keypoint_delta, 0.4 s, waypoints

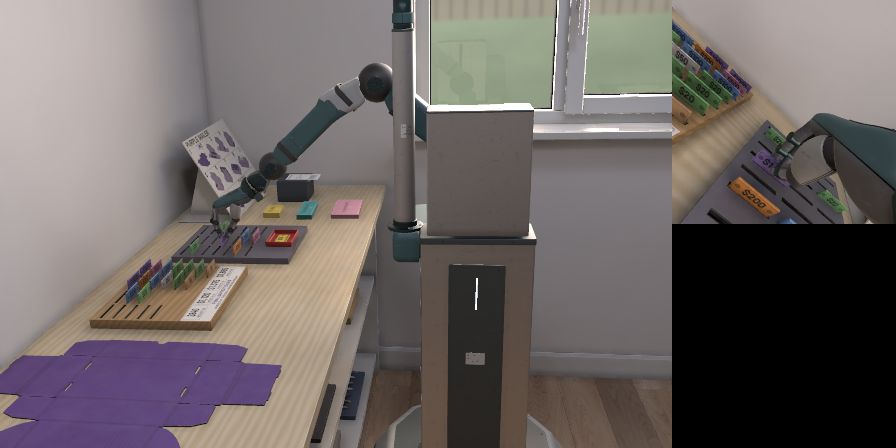R -334 626 1886, -17 99 3, -98 -17 14, 0, tips 15 40 124, 24 54 126, 6 54 125. Base. Camera 698, -1 31 95, 100 4 0

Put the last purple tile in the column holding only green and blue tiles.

R439477528508500509508501508t501506498i499496498m500498499 B500500500
